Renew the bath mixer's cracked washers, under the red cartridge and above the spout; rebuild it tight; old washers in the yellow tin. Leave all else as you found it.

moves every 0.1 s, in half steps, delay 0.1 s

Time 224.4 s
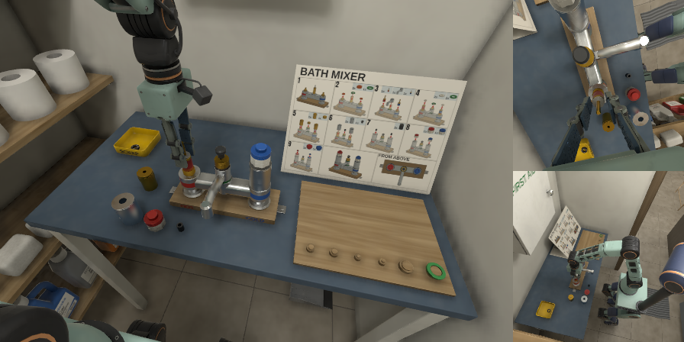C546 R460593357500600500480500402045e449475283

R479466505
R452492512
R427518517
R409540520
R409550520e467516540
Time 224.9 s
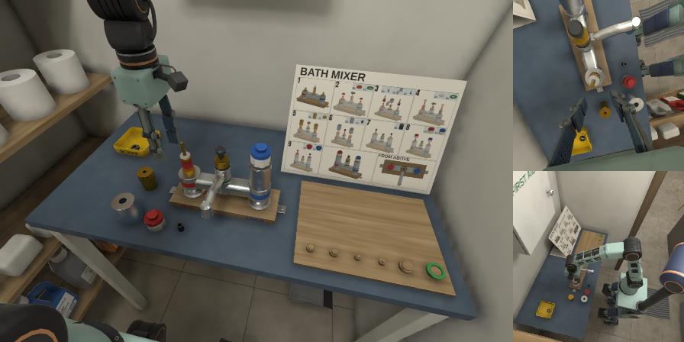C546 R445593360500600500480500402054e445475286

R411560519
R419564517
R445558512
R471546508
R490524502
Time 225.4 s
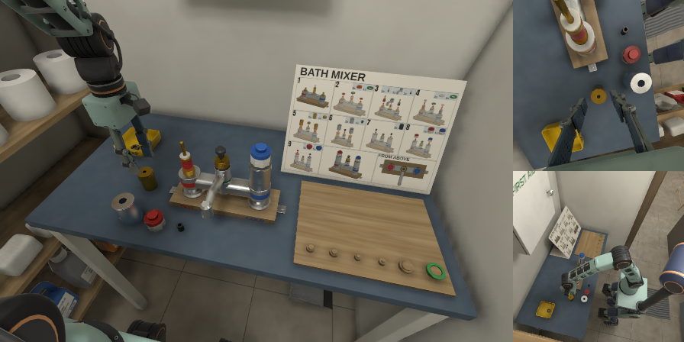C546 R427608364500600499480499402054e438481297

R497508500
R502500499
hold
hold
hold
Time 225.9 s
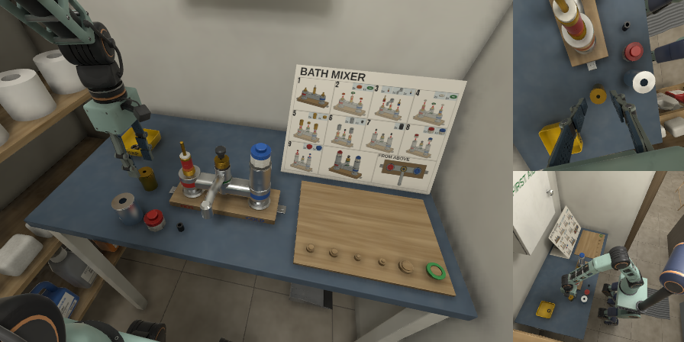C546 R427609364500600500480500402054e438482298

R500512500
R501526502
R501538502
R500542500
R500536500502500499500
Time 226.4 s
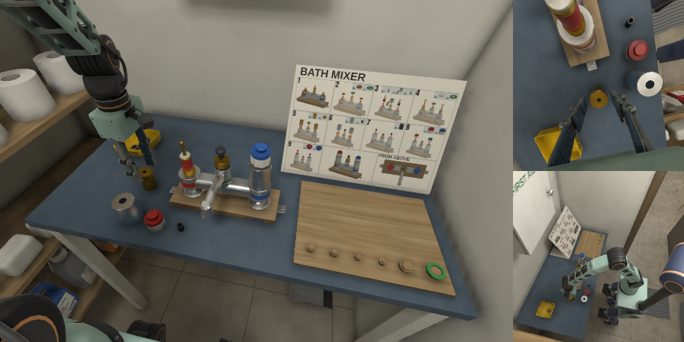C546 R427616364499600500480500402054e437484302

R500528500
R499514498
hold
hold
hold
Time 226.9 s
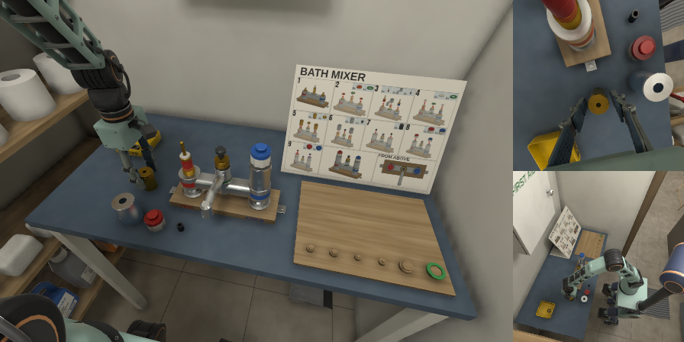C546 R427620364500600500480500402054e436486304

R500500500500500500460
R500500500500500500460
R500500500500500500460
R500500500500500500460
R500500500500500500490
R500500500500500500490
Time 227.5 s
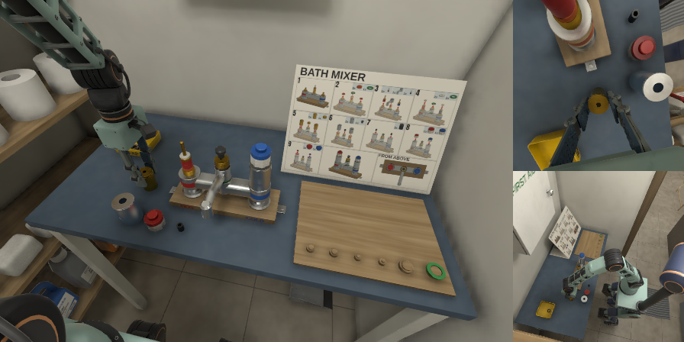C546 R427620364500600500480500402040e436486304

R500488500500496500490
R502466499500492500500
R504436499500482500500
R509408499500468500500
R519394496498456501500
